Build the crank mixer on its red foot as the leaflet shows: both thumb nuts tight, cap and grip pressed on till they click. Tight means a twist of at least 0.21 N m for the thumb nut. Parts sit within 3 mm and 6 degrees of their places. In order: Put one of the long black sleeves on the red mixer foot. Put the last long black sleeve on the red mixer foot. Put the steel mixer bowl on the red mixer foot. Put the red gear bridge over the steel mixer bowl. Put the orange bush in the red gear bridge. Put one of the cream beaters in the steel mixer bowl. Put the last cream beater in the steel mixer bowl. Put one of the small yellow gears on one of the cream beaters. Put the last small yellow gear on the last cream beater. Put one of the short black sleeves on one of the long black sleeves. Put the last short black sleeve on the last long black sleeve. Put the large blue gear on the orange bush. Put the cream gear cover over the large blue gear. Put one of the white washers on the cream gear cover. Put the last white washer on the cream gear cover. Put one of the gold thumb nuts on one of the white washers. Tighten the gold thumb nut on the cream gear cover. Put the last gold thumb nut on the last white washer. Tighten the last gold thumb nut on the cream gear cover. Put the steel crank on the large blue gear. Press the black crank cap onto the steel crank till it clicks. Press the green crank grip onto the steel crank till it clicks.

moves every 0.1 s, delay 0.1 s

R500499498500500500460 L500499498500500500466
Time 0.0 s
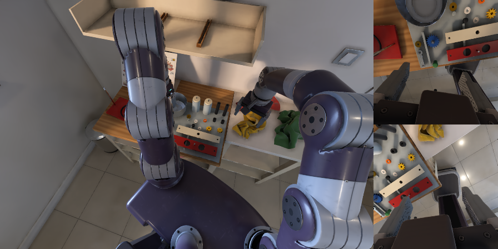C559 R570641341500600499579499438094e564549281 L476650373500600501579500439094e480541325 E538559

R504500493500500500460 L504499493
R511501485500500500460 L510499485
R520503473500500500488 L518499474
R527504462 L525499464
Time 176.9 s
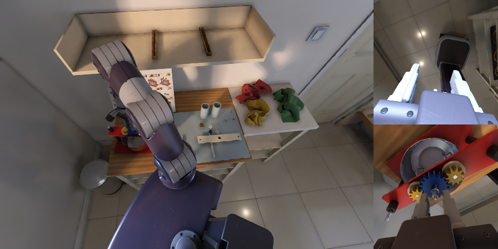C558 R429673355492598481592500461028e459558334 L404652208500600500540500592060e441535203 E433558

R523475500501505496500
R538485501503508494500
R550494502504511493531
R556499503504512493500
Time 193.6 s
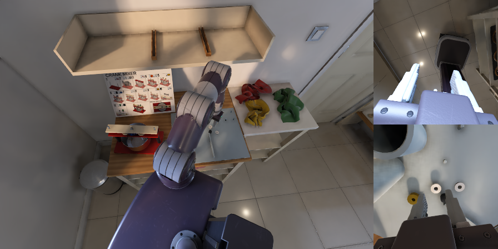C558 R543708382500600500585500447036e528588354 L404652208499600500540500592060e440536203 E433558

R499516499
R500520499
R500519499500500500500
R499514499
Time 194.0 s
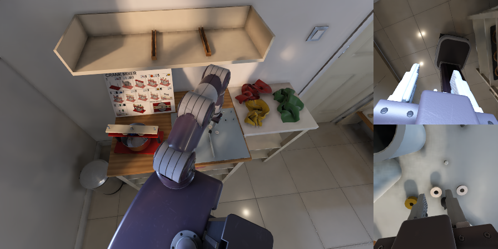C558 R543715382500600500585500447036e529596355 L404652208499600500540500592060e440536203 E433558

R499508499
R500503499
R500501499500500500500
hold
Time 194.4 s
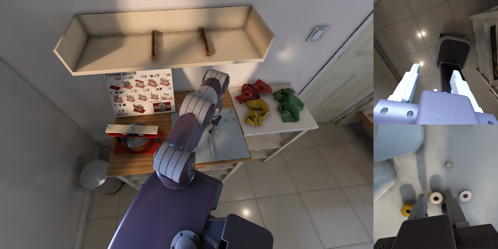C558 R543719381500600500585500447036e529598355 L403652208499600500540500592060e440536203 E433558

R499499500500500500464
hold
hold
hold
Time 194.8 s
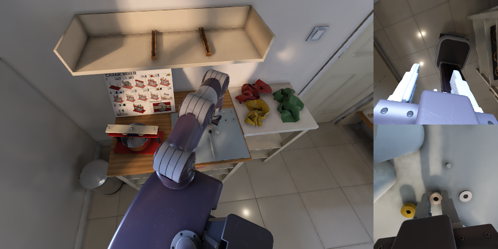C558 R543719382500600499585500447023e529598355 L403652208499600500540500592060e440536203 E433558

hold
R500499499
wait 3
R498489499
R495478498500498500500
R485469497500495500500
R474466495500492500500
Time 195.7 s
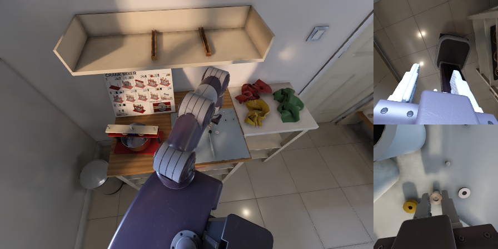C558 R541713381500600500586500449023e526590354 L403652207499600500540500592060e440536203 E433558

R466463493499490500500
R463461492499489500500
R462460493499489501500
R461460492499488501500
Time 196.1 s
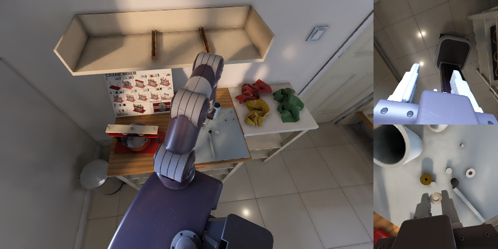C558 R527697379501600500592499462023e515573352 L404652208499600500540500592060e440536203 E433558

R462460492499488501500
R462460493499488501500
R460462493499488501500
R458465492499487501500
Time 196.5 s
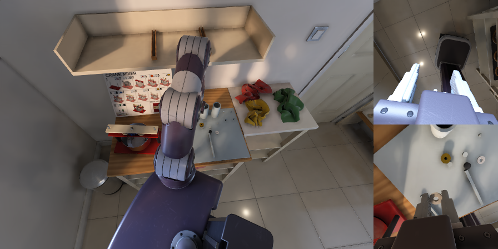C558 R511680377501600500598499478023e503559345 L404652208499600500540500592060e440536203 E433558

R454470491500486501500
R451477490500485501500
R448485490499484501500
R446491490499483501500
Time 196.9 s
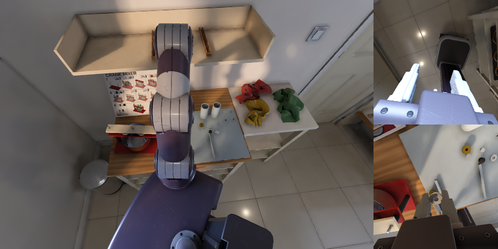C558 R492669373501600500600499499023e491550338 L404652208499600500540500592060e440536203 E433558

R445496490499483501500
R445499490500483501500
R444499490500483501500
R445499489499483501500
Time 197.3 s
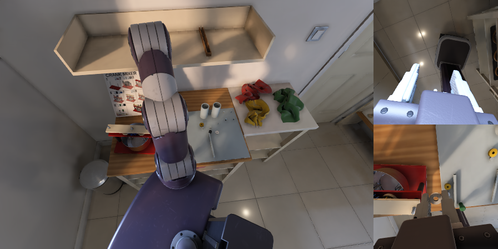C558 R469667369502600500597498524023e477550335 L404652208499600500540500592060e440536203 E433558

R445499489499483501500
R445500490500483501500
R445500490500483501500
R445499489500483501500
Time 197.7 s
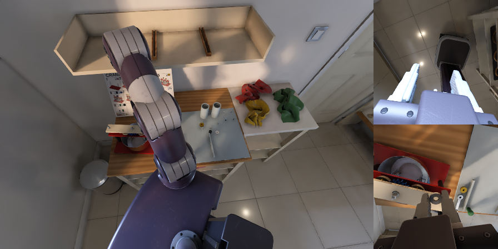C558 R446667366502600500588498547023e464553332 L404652208499600500540500592060e441536203 E433558

R445499490500483502500
R446500490499483502500
R445500490499483501500
R447499490500483501500
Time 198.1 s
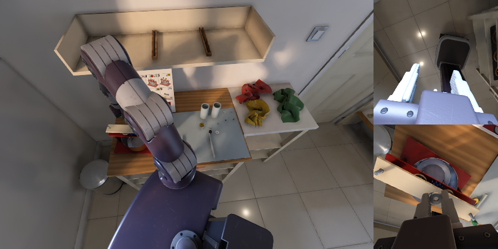C558 R423667362501600500574499567023e452558329 L404652208499600500540500592060e441536203 E433558

R450499490500484501500
R455500491500486501500
R465505493500489501500
R477509495500492501500
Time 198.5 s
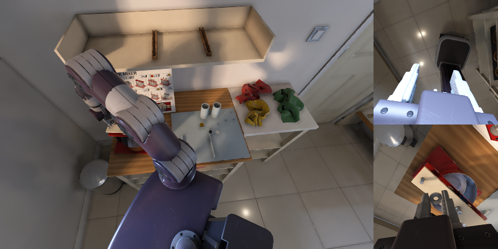C558 R403668358502600500558499582023e442565327 L404652208499600500540500592060e441536203 E433558

R488511497
R497511499
R500507500
R501502500
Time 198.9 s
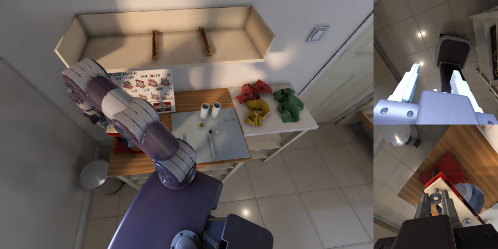C558 R398673358501600500554500584023e440569327 L404652208499600500540500592060e441536203 E433558

hold
hold
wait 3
R502499499
hold
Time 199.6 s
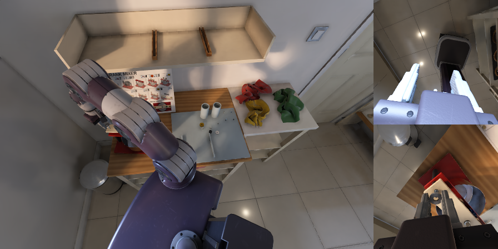C558 R398673358501600500554500584023e440569327 L404652208500600500540500592060e441536203 E433558

hold
hold
R501500500
R501502500
R501504500
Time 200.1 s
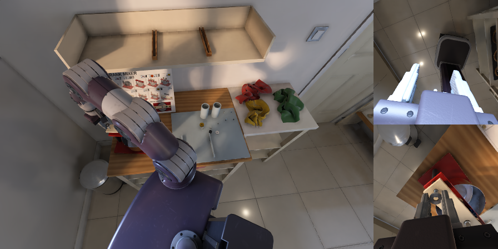C558 R398673358501600500554500584023e440569327 L404652208500600500540500592060e441536203 E433558

R501505499
R501505499
R501504499
R501504500
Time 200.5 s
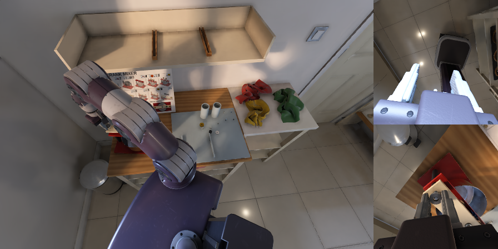C558 R398676358501600500554500584023e439570328 L404652208500600500540500592060e441536203 E433558

R501504500
R501504500
R501504499
R501504499
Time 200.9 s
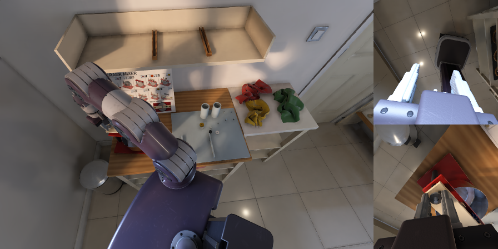C558 R398678358501600500554500584023e438572328 L404652208500600500540500592060e441536203 E433558

R501504499
hold
R501501499
hold
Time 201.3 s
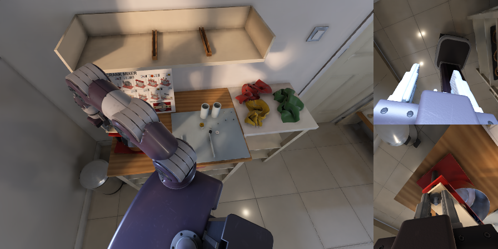C558 R398679358501600500554500584023e438573328 L404652208500600500540500592060e441536203 E433558

hold
hold
R500499500500499500515
R500499500500499500513
R501499499500500500500
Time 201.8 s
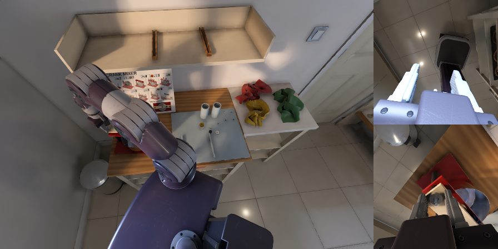C558 R398680358501600500553500585037e438573329 L404652208500600500540500592060e441536203 E433558

hold
R502493500
R502482500
R508475500500502500500
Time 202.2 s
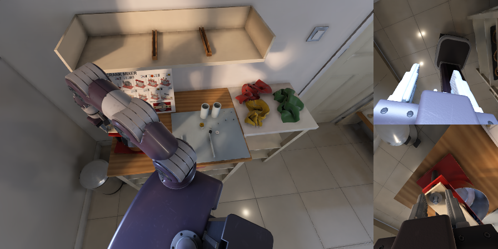C558 R399676358501600500553500585036e439571328 L404652208500600500540500592060e441536203 E433558

R519473501500504500500
R532478503500506500500
R545488504500508500500
R553496505500510500500
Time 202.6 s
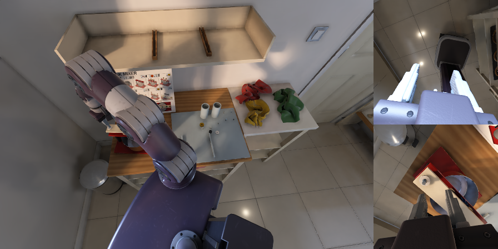C558 R411668359500600500560500580036e448560328 L404652208500600500540500592060e441536203 E433558

R556499505500511499500
R556500505500511499500
R557499505500511499500
R556499504500510499500
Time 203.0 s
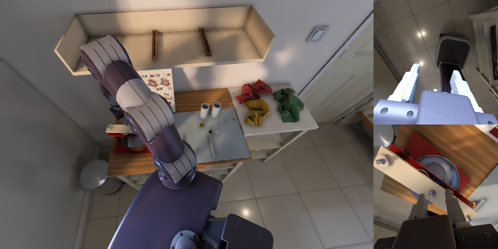C558 R434668361500600500572500569036e460554329 L404652208500600500540500592060e441536203 E433558

R557500504500510499500
R557500505500511499500
R557499505500511499500
R557499505500511499500
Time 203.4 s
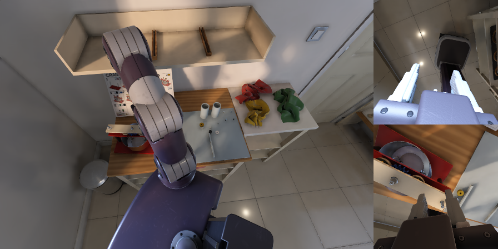C558 R458668363499600500582500557036e473550332 L404652208500600500540500592060e440536203 E433558

R557500505500511499500
R557499505500511499500
R558499505500511499500
R558500505500511499500
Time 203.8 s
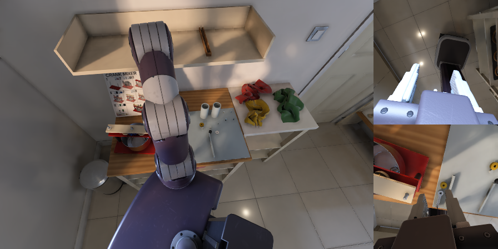C558 R482668366499600500590501543036e487548334 L404652208500600500540500592060e440536203 E433558

R556503505500511498500
R555507505500510498500
R554513504500510499500
R552520504500510499500
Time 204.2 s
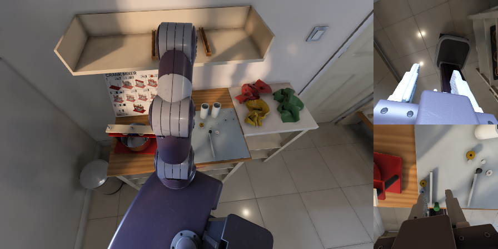C558 R505671368499600499596501529036e501551337 L404652208500600500540500592060e440536203 E433558

R549526504500510498500
R546531504500509498500
R543534504500508499500
R542537504501508499500
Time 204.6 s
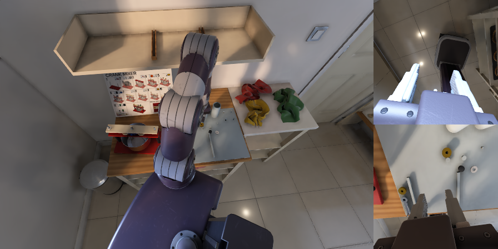C558 R525684369499600499599501516036e515562344 L404652208499600500540500592060e440536203 E433558

R541537503501508498500
R542537503501508498500
R541535503500508499500
R537533503500507499500
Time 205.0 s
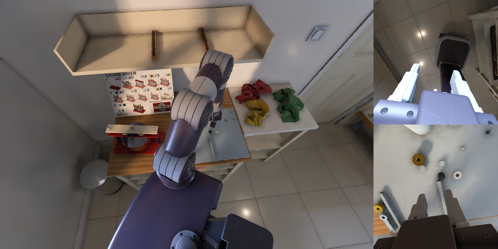C558 R542700371499600499600501504036e528578348 L404652208499600500540500592060e440536203 E433558

R531527503501506499500
R524521501501505499500
R516514501501503499500
R509507500501502499500
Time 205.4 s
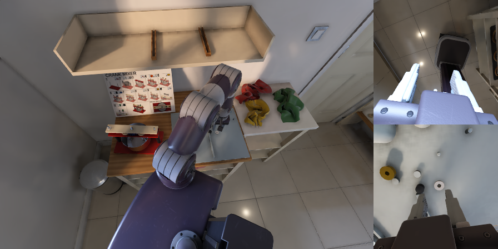C558 R552709372499600499600501497036e535588348 L403652208499600500540500592060e440536203 E433558

hold
R500500500500500499500
hold
hold
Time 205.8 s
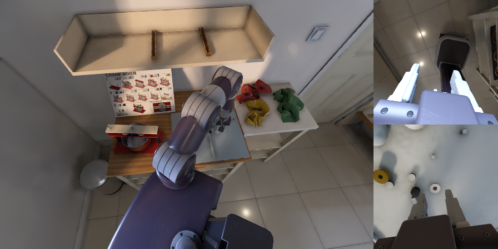C558 R553710372500600499600500497036e536589348 L403652208499600500540500592060e440536203 E433558

hold
hold
hold
R498499499
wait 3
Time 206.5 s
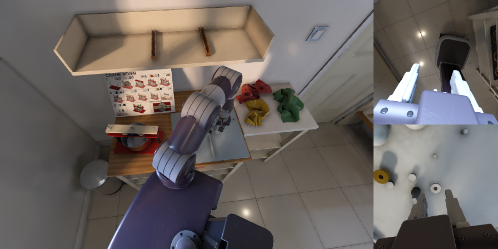C558 R553710372500600499600500496036e536589348 L403652208499600500540500592060e440536203 E433558

R499507499
R499516499
R499521500
R500519500
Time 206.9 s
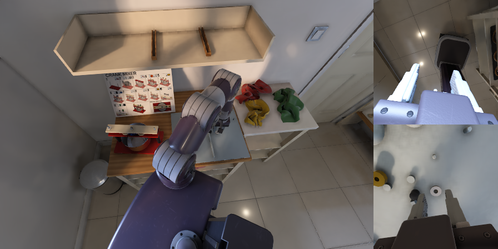C558 R553716372500600499600500496036e536595349 L404652208499600500540500592060e440536203 E433558

R499514499
R499508499
R499503499
hold
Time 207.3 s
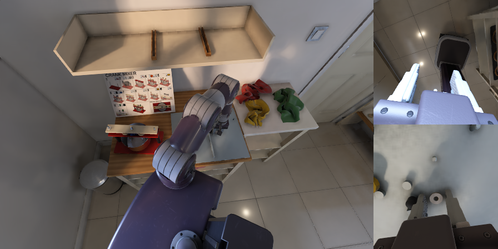C558 R553720372500600499600500497036e537599349 L403652208499600500540500592060e440536203 E433558

hold
R500499499500500500464
hold
hold
R499499500
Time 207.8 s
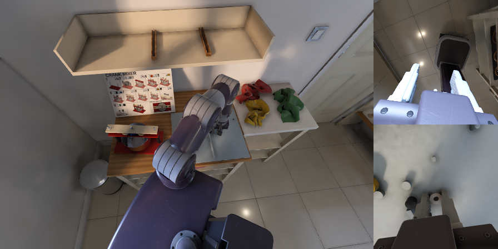C558 R553720372500600499600500497023e537599349 L403652208499600500540500592060e440536203 E433558

hold
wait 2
R498490499
R494481498
R482477496500497500500
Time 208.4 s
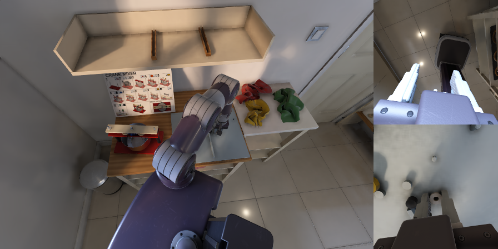C558 R552718372500600500600500496023e536595349 L403652208499600500540500592060e440536203 E433558

R470477493500495500500
R459476491500494500500
R452475491500493500500
R450475490499492501500
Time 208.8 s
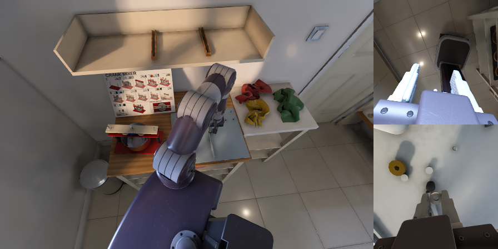C558 R539708370501600500600499504023e525583350 L403652208499600500540500592060e440536203 E433558

R450474489499492501500
R450474489499492501500
R450474490500491501500
R449474489499491501500
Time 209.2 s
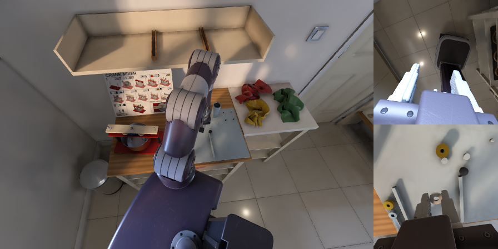C558 R518697366501600500599499516023e510571349 L404652208499600500540500592060e440536203 E433558

R450474489499492501500
R449474489499492501500
R450475489499492501500
R449474490500492501500
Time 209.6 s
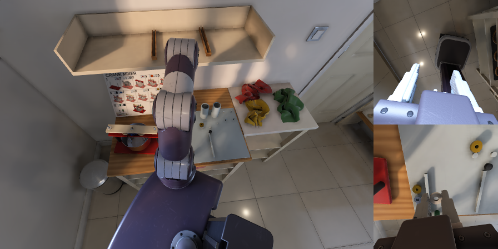C558 R497686362501600500596499527023e494560343 L404652208499600500540500592060e440536203 E433558

R449474490500492501500
R450474490499492501500
R451475490499492501500
R457478491499493501500
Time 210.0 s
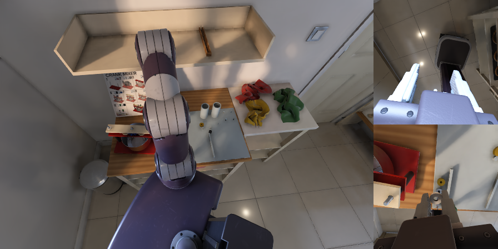C558 R476675358501600500592499539023e480552334 L404652208499600500540500592060e440536203 E433558

R463481492499494501500
R472489494499496501500
R480498496500497501500
R489506498500498501500
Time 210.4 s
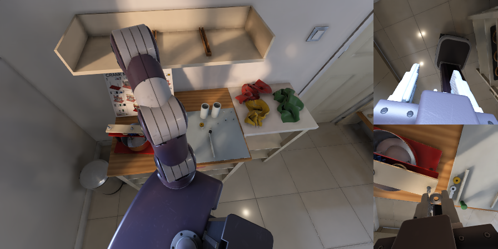C558 R462669355501600500589499546023e474549329 L404652208499600500540500592060e441536203 E433558

R496510499
R500507499
hold
hold
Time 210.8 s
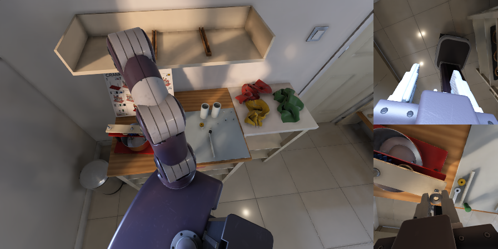C558 R460673355501600500588500547023e472551330 L404652208499600500540500592060e441536203 E433558

hold
hold
R501500500
hold
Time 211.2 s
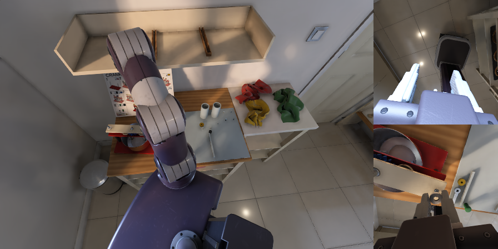C558 R460673355501600500588500547023e472551331 L404652208499600500540500592060e440536203 E433558

hold
R501499499
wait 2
R500500500
R501503500
R501505499
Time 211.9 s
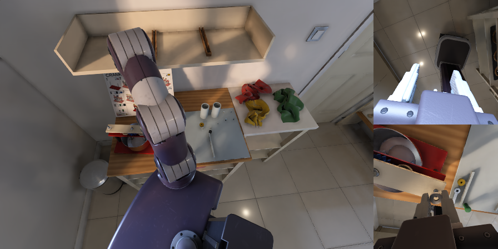C558 R460673355501600500588500547023e472552331 L404652208499600500540500592060e440536203 E433558

R501505499
R500504499
R500504499
R500504499
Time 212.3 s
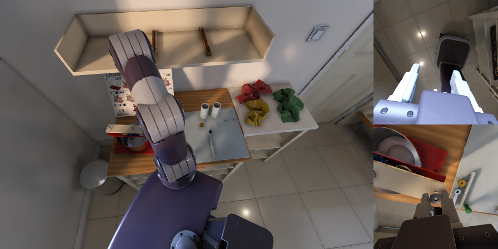C558 R460675355501600500588500547023e471553332 L404652208499600500540500592060e440536203 E433558

R501504499
R501505499
R500505500
R500504500
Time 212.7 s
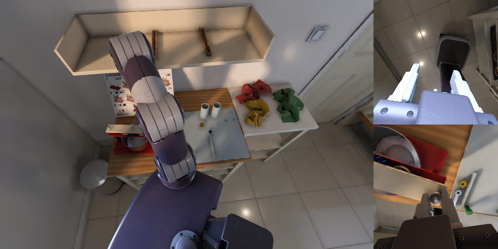C558 R460678355501600500588500547023e471555334 L404652208499600500540500592060e440536203 E433558

R500503499
R501502499
hold
hold
